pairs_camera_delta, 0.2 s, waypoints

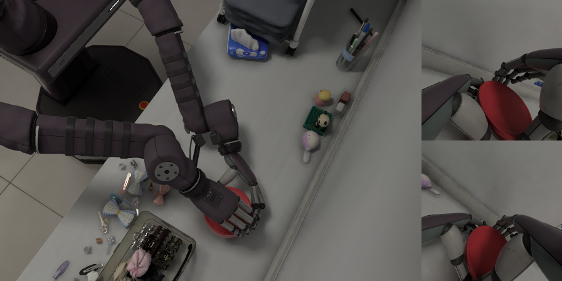R 31 166 829, 9 43 90, 88 39 -28, 114, tips 17 -9 141, 22 120 135, 4 119 136, -13 115 133, -28 113 116. L 42 181 859, -37 93 7, -91 -38 17, 110, tips 11 18 139, 23 -106 141, 5 -107 141, -12 -105 136, -28 -105 120. Camera 913, 2 -38 -93

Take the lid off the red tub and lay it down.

R: position x=+2 y=-5 z=-16 rotation rx=-0.2 ry=+0.4 rz=-0.2 grip=-15 thumb thumb_x=-3 thumb_y=+26 thumb_z=+1 index index_x=-2 index_y=-18 index_z=+4 middle middle_x=+1 middle_y=-13 middle_z=+2 ring ring_x=+2 ring_y=-6 ring_z=+1 little little_x=+0 little_y=+0 little_z=+0 | L: position x=-2 y=+0 z=+4 rotation rx=+0.9 ry=-1.2 rz=+0.4 grip=-16 thumb thumb_x=+7 thumb_y=-21 thumb_z=+5 index index_x=-3 index_y=+18 index_z=+2 middle middle_x=-1 middle_y=+9 middle_z=+0 ring ring_x=-1 ring_y=+6 ring_z=+1 little little_x=+0 little_y=+0 little_z=+0
